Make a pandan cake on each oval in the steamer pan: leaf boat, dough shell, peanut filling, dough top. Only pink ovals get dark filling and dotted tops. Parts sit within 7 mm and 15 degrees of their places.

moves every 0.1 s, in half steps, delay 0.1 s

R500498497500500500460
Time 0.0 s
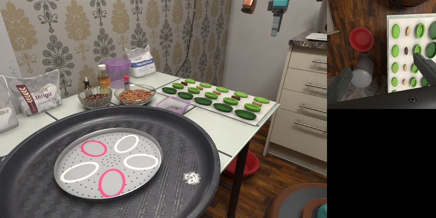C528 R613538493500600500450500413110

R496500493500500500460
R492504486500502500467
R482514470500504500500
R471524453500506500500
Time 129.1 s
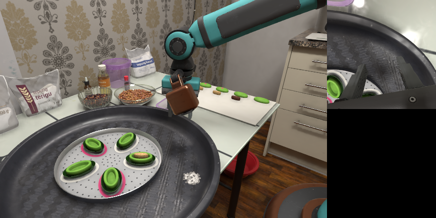C528 R514589415500600500596500473053

R595498600501516499500
R595498600501516499500
R595500600501516499500
R597498601501516499500
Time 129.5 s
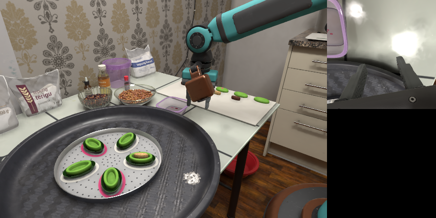C528 R531589432500600499593500463053

R597498601501516499500
R597500601501516499500
R595500600501518499500
R595500600501518499500
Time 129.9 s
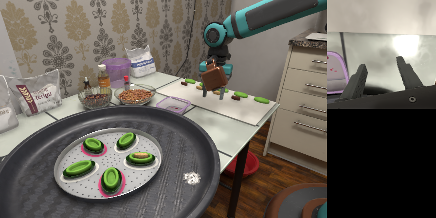C528 R548589450499600499589500455053

R597498601501516499500
R597500601501516499500
R595506600503516497500
R591514596503516497500
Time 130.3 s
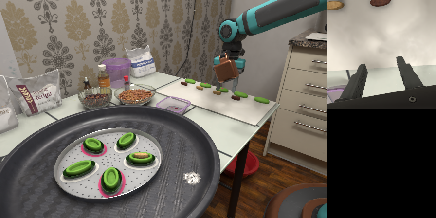C528 R565589468499600499584500446053

R577530581503514497500
R560542561501510499500
R536546537501506499500
R518536519
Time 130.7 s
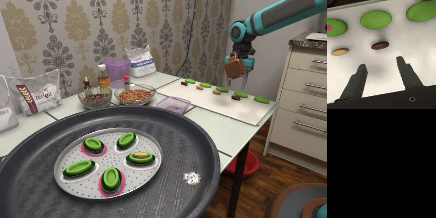C528 R577595481500600499579500439053

R507520504
hold
hold
hold
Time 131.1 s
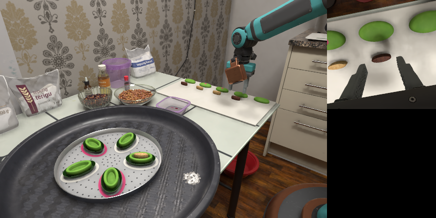C528 R579599483500600500579500439053

hold
hold
R499498496
hold
R499498496
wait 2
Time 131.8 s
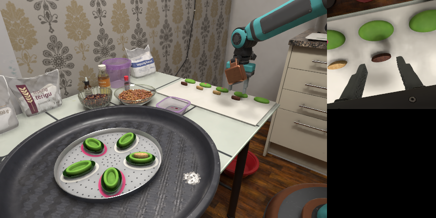C528 R579599483500600500579500439053

R500508497
R499518499501500501500
R499528499
R501530499
R501526499
